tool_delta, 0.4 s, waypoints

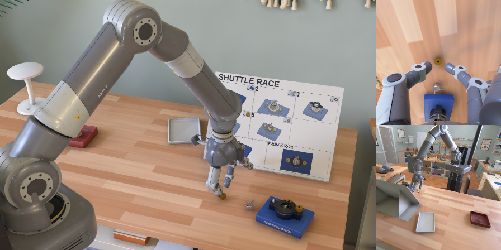R 73 961 1168, 0 100 0, 55 0 83, 25, tips 0 -25 175, 30 125 157, 0 23 178, -30 119 162. Base. Camera 1013, -2 54 84, 100 3 0

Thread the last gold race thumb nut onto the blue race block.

R500501528500500501501t500501500i500500500m500500500r500506494 B500500500
